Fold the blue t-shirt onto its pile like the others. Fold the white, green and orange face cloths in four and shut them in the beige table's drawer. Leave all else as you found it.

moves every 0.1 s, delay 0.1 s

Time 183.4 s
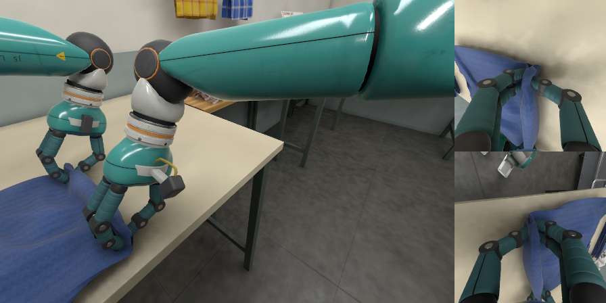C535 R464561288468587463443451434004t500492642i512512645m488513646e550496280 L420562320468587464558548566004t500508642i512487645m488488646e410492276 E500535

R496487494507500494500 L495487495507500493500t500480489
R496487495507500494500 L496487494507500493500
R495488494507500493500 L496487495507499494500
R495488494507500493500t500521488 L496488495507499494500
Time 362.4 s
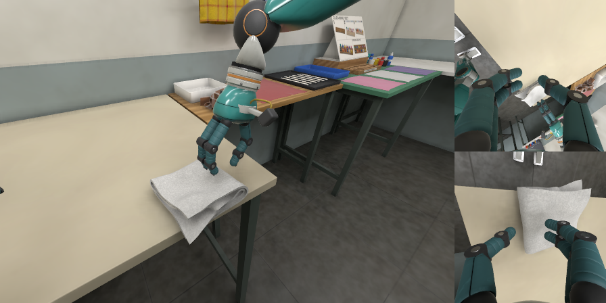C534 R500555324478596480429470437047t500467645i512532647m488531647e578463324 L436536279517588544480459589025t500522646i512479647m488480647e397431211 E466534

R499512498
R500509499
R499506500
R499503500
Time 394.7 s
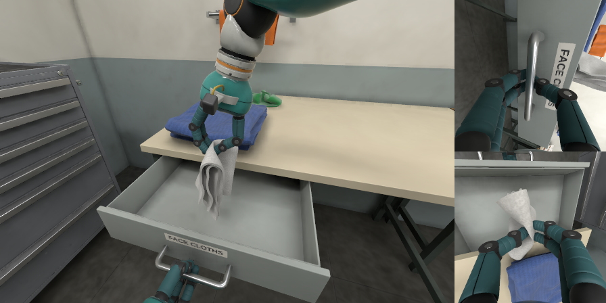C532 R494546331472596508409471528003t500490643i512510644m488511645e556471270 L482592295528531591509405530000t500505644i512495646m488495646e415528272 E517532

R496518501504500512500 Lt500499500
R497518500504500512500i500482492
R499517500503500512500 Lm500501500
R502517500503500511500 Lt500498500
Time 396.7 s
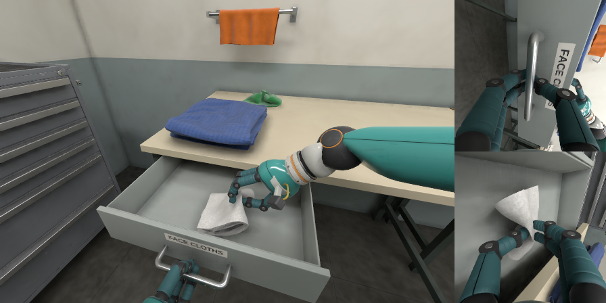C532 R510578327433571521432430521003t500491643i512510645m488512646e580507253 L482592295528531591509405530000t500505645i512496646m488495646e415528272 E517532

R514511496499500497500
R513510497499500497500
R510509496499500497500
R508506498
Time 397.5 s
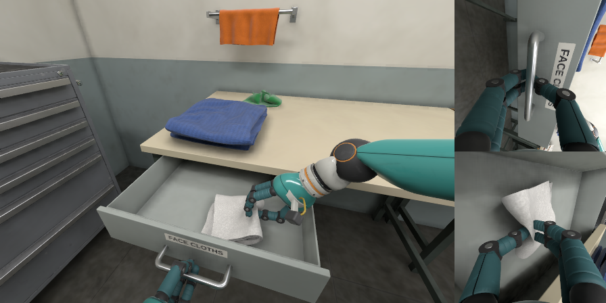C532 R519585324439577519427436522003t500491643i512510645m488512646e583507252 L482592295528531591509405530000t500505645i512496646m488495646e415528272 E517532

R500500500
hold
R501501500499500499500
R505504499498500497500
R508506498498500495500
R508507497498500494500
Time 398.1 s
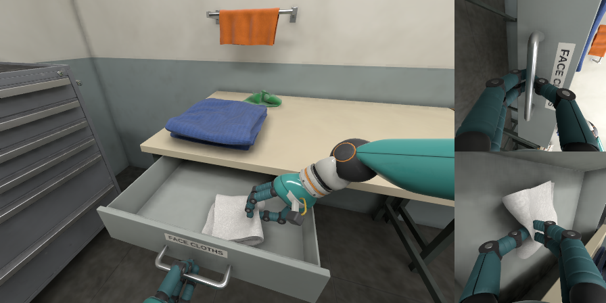C532 R520586324440578518425438523003t500491643i512510645m488512646e582507252 L482592295528531591509405530000t500505645i512496646m488495646e415528272 E517532

R507507497498500493500
R507507497498500492500
R508506498498500491500
R508506498497500490500t500523487
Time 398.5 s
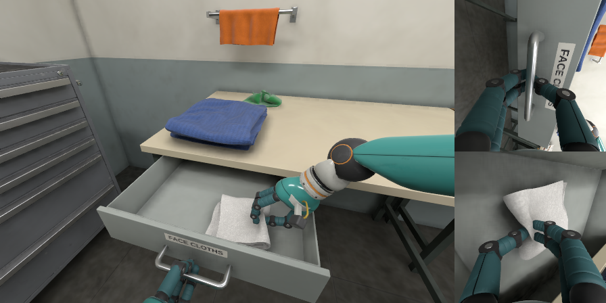C532 R523589322449584516419447525003t500490643i512510645m488511646e582505254 L482592295528531591509405530000t500505645i512496646m488495646e415528272 E517532

R506505498497500492500
hold
R501501500
R500500500500500499500
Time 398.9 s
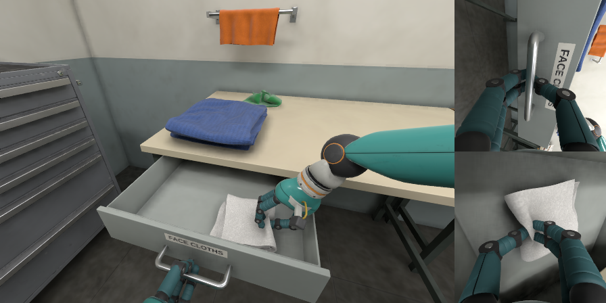C532 R526591321458590513414456527003t500490643i512510645m488511645e580502256 L482592295528531591509405530000t500505645i512496646m488495646e415528272 E517532

R500500500
hold
hold
hold
hold
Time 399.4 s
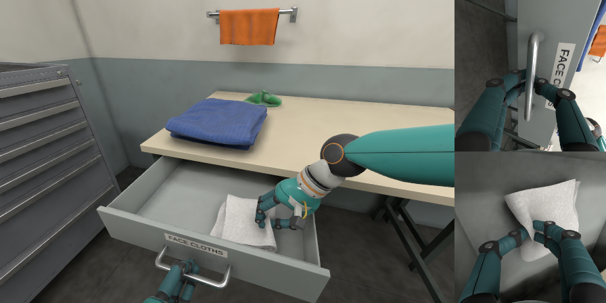C532 R526591321459590513414457527004t500490643i512510645m488511645e580502256 L482592295528531591509405530000t500505645i512496646m488495646e415528272 E517532

Rt500521489i500484493m500482492
Rt500517491i500487494m500485493
Rt500515493i500488495m500486495
R500500500500500499500t500511495i500492497m500490496
Rt500500499i500501500m500499500
Rt500493502i500506501m500505501
R500500500499500499500t500492502i500507501m500506501
Rt500490502i500509501m500509501
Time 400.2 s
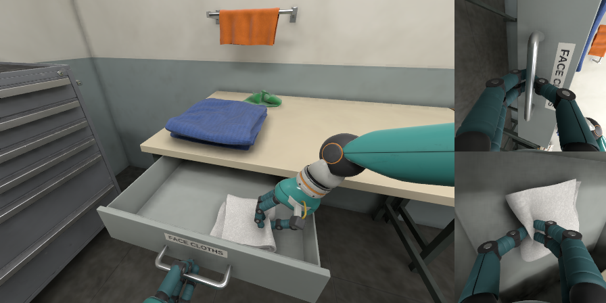C532 R526591321460591513414458527009t500487644i512513646m488513646e580502256 L482592295528531591509405530000t500505645i512496646m488495646e415528272 E517532

R499499500i500505500m500505500
Rt500494500i500505500m500506500
R501500500500500499500t500498500m500503500
R501500500t500497499i500505500m500505500
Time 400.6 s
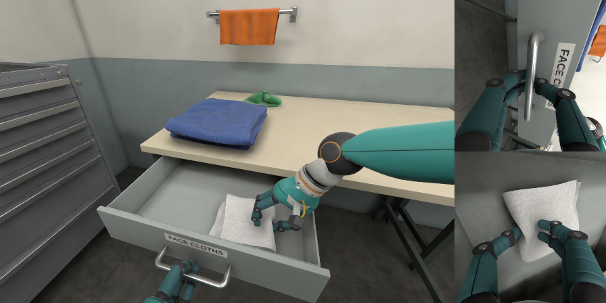C532 R526591321460591512413459527026t500477646i512520647m488520647e579501257 L482592295528531591509405530000t500505645i512496646m488495646e415528272 E517532

R500499500499500498500
R501499499498500493500
R503499499496500488500t500499500i500501500
R504498499496500487500e484485512
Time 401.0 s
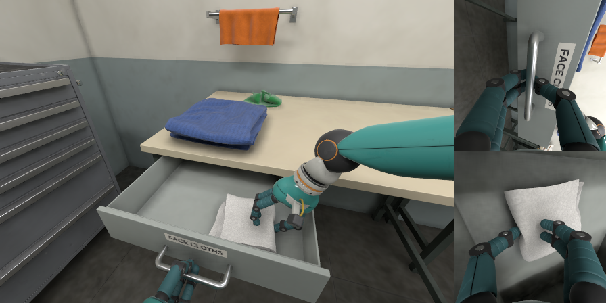C532 R527591321465593511411464528033t500474645i512525647m488525647e578500258 L482592295528531591509405530000t500505645i512496646m488495646e415528272 E517532

R504498498496500487500e483486512
R504494499496500487500
R502489499496500488500
R501479500497500491500
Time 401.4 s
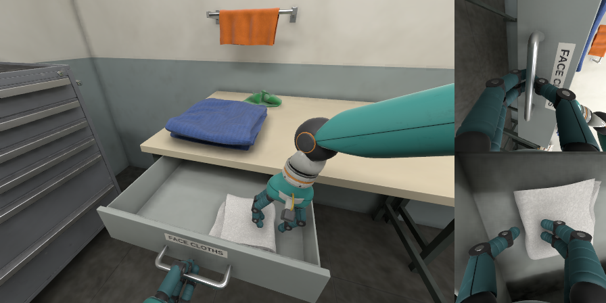C532 R529590320484599505406484529034t500474645i512525647m488525647e571494263 L482592295528531591509405530000t500505645i512496646m488495646e415528272 E517532

R501472499498499494500
R503468499499496497500
R504468498500493499500
R507469497501492500500e519475501
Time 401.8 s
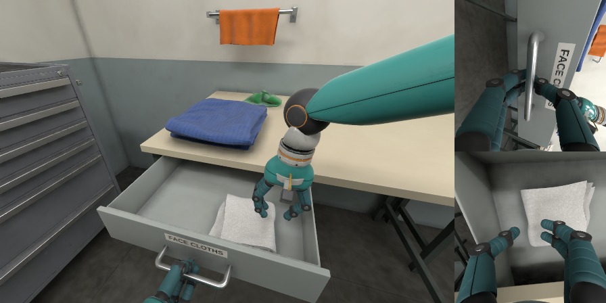C532 R530578320494600502404494527034t500474645i512525647m488525647e572485266 L482592295528531591509405530000t500505645i512496646m488495646e415528272 E517532

R509469495501491501500e521475498
R511470494500491502500e522477496
R512470494500492502500t500499500i500501500m500501500
R512472493500492501500
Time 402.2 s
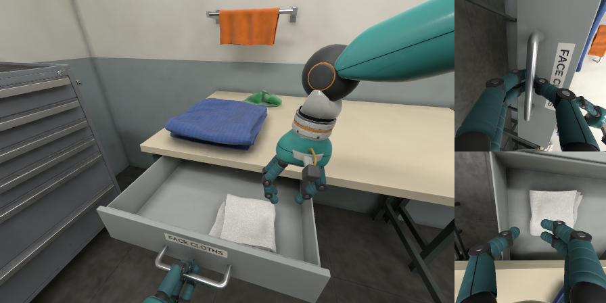C532 R534564318493600503401493514034t500474645i512525647m488525647e581474265 L482592296528531591509405530000t500505645i512496646m488495646e415528272 E517532

R512470493501492501500
R511470493501493501500
R511472494502492500500
R509475495504490499500
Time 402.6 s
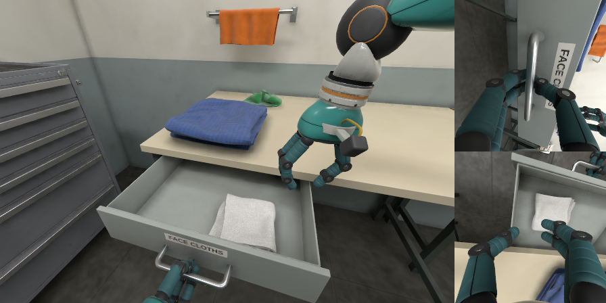C532 R539551315491600503400491503036t500473645i512526647m488526647e590465261 L482592295528531591509405530000t500505645i512496646m488495646e415528272 E517532

R508478495506489497500
R508479494507489497500e511479491
R508478494507489497500t500499500i500501500m500501500
R508477494507489497500
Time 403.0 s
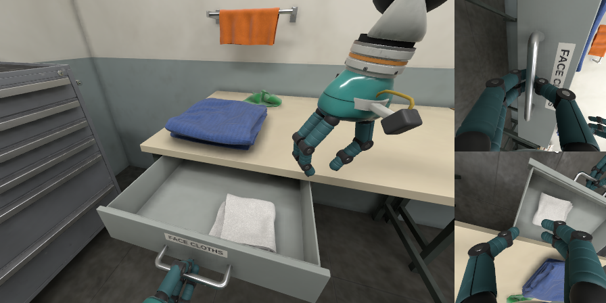C532 R543541313493599511401495486036t500473645i512526647m488526647e596457257 L482592295528531591509405530000t500505645i512496646m488495646e415528272 E517532

R509477494507489497500
R510475494507489497500
R510475493507489497500t500499500
R510475494507489497500
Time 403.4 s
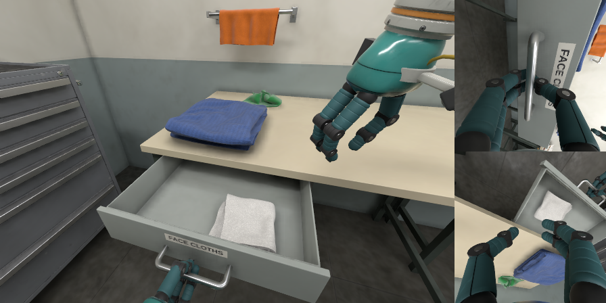C532 R547530310495598521405502469037t500472645i512527647m488527647e603449251 L482592295528531591509405530000t500505645i512496646m488495646e415528272 E517532

R510475494507489497500
R510474493507488497500
R511473492507488497500i500501500m500501500e513483480
R512473492507489497500
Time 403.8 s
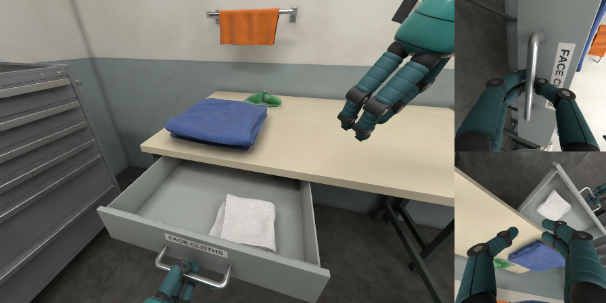C532 R551519308495595531412510453038t500471645i512527647m488527647e609443243 L482592295528531591509405530000t500505645i512496646m488495646e415528272 E517532

R511474493507490497500
R509476495506491497500 Lt500494497i500505498m500505498
R507482495504492498500 Lt500498499i500501500m500502500
R506487496503494499500 Lt500499499
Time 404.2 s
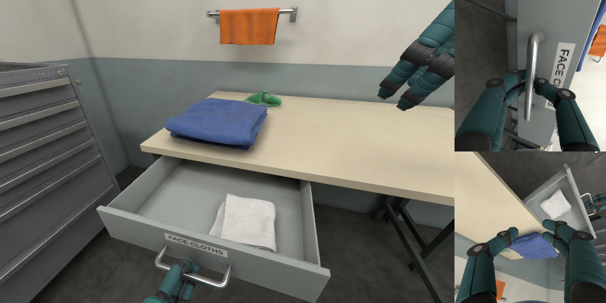C532 R556507305494592540421520442039t500471645i512528647m488528647e615437234 L482592296528531591509405530000t500504645i512496646m488496646e415528272 E517532

R504490498502496499500 Li500501500
R502495499
hold
R500500500
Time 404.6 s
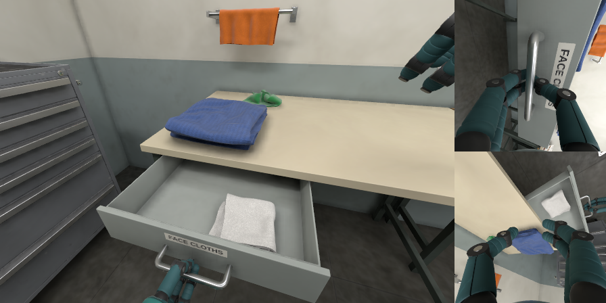C532 R558503304492590542425523437039t500471645i512528647m488528647e617436230 L482592295528531591509405530000t500505645i512496646m488496646e415528272 E517532

Lm500501499
R500500500
L501500504
L503500509
L504500515
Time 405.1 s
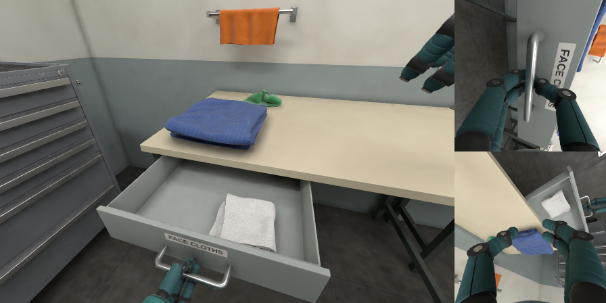C532 R558503304492590542425523437039t500471645i512528647m488528647e617435230 L483592297528531591509405530000t500505644i512496646m488496646e415528272 E517532

L506500519
L507499523t500489495i500509496m500509496
L507499523t500480488i500517491m500517491
L506500522t500476484i500521488m500521488
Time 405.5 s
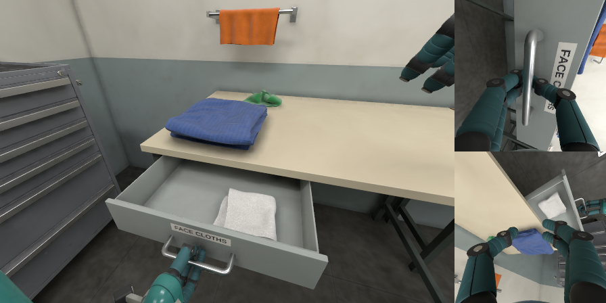C532 R558503303492590542425523437039t500471645i512528647m488528647e617436230 L485592304528531591509405530000t500503643i512497646m488497646e416526275 E517532

L506500522e507493509
L507499522t500479486i500519489
L507499523m500517490
L507500522
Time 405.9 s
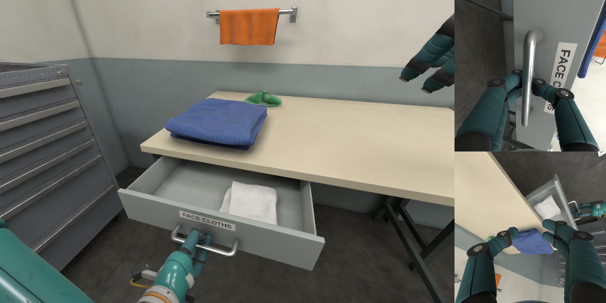C532 R558503304492590542425523437039t500471645i512528647m488528647e617436230 L488592313528531591509405530000t500499642i512499645m488499645e419524278 E517532

L507499522i500517490
L507499522
L507499522
L507499522t500482488i500515491m500515491
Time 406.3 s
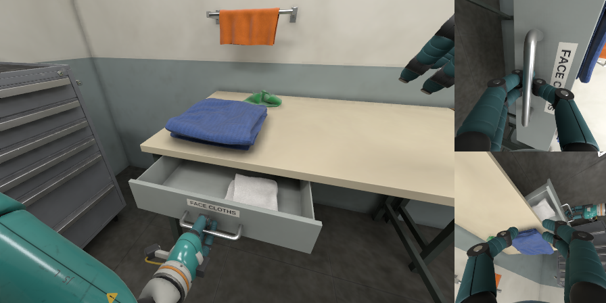C532 R558503304492590542425523437039t500471645i512528647m488528647e617436230 L490593322528531591509405530000t500499642i512499645m488499644e421523280 E517532

L507499523t500488493i500511495m500510495
L508499523t500494496i500506497m500505497
L507499522t500500499i500501500m500501500
L507499521t500504501i500497501m500497501e510494507
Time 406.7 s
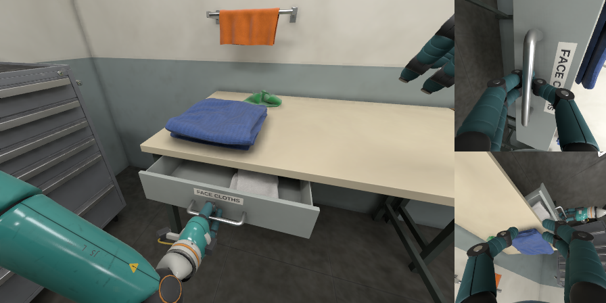C532 R558503304492590542425523437039t500471645i512528647m488528647e617436230 L493592331528531591509405530000t500501642i512498645m488498645e424521282 E517532

L507499522t500504501i500497501
L507500522
L507500522t500493496i500506497m500506497
L507500522t500483490i500514493m500514493
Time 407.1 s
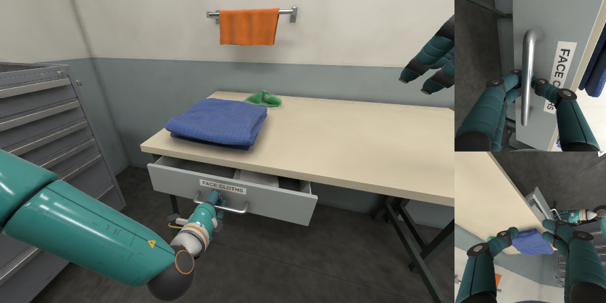C532 R558503304492590542425523437039t500471645i512528647m488528647e617436230 L496592340528531591509405530000t500503642i512497645m488496645e428520284 E517532

L507499521t500478486i500518490m500519490
L506498518i500518490m500518490
L505499514
L503500510t500481488
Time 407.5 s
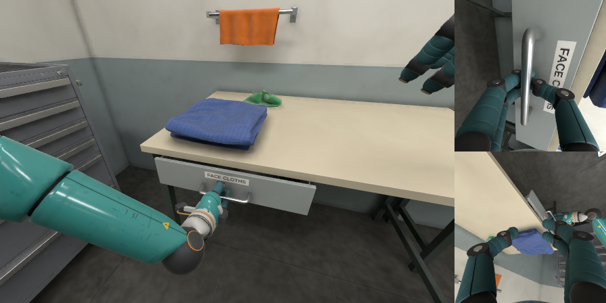C532 R558503304492590542425523437039t500471645i512528647m488528647e617436230 L499592348528531591509405530000t500499641i512499644m488499644e432519285 E517532

L502500507
L501500505i500517490
Lt500484489i500515492m500515492
Lt500489493i500510495m500510495
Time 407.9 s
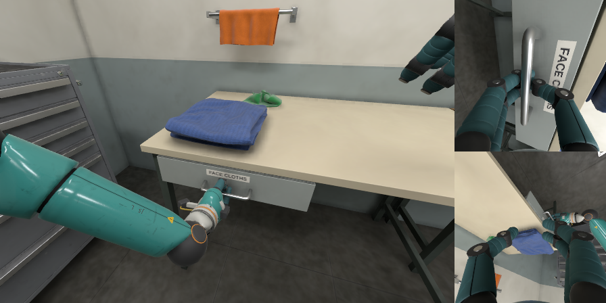C532 R558503304492590542425523437039t500471645i512528647m488528647e617436230 L499592350528531591509405530000t500498641i512499644m488499644e434519286 E517532

Lt500495497i500505498m500505498
Lt500498498i500503499m500502499
Lt500501500i500499500m500499500
Lt500508501i500494501m500494501
Lt500512503i500490502m500491502
Lt500512503
hold
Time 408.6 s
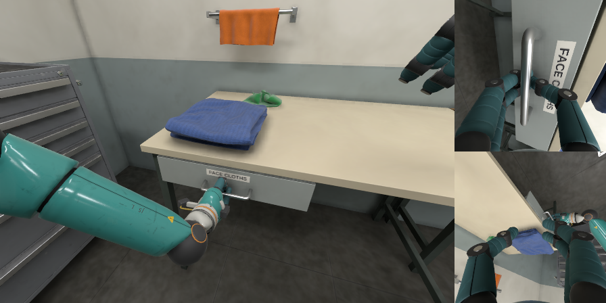C532 R558503304492590542425523437039t500471645i512528647m488528647e617436230 L499592351528532591509405530000t500504642i512494645m488494645e434519286 E517532

Lt500510503i500495501m500495501
Lt500509503i500497500m500497500
Lt500511504i500496500m500496500
Lt500510504
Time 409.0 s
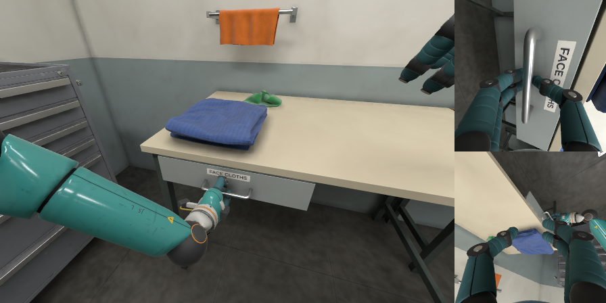C532 R558503304492590542425523437039t500471645i512528647m488528647e617436230 L499592350528532591509405530008t500512643i512487647m488487647e434519286 E517532

L500500500t500511503i500496500m500495500
Lt500510502m500497500
hold
Lt500505502
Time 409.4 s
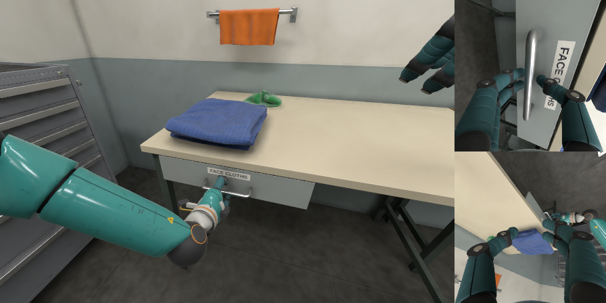C532 R558503304492590542425523437039t500471645i512528647m488528647e617436230 L499592350528532591509405530020t500520646i512483647m488483647e434519286 E517532

Lt500506501i500498500m500498500
L500500500
Lt500505500
hold
Lt500505500i500497500m500497500
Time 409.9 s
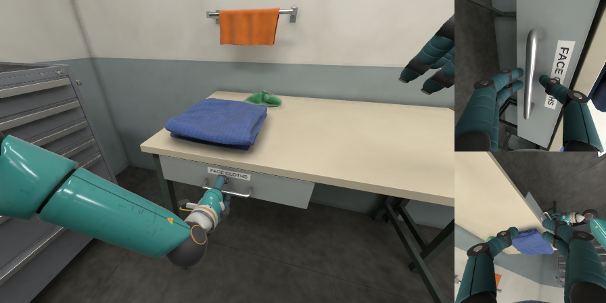C532 R558503304492590542425523437039t500471645i512528647m488528647e617436230 L499592350528531591509405530026t500524647i512481647m488481647e434519286 E517532

L500500500t500504500
hold
L500500500t500502500
L499500498t500503500i500497500m500497500
L496497489t500502499
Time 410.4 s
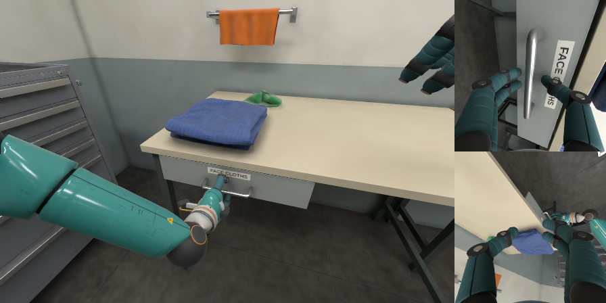C532 R558503304492590542425523437039t500471645i512528647m488528647e617436230 L499592350528531591509405530032t500527646i512478647m488478647e434519286 E517532

L493495479t500500499i500497499m500497499
L491491473499500500500t500498500e483494503
L492485472498500501500t500499500i500498500m500498500
L495476478495500502500
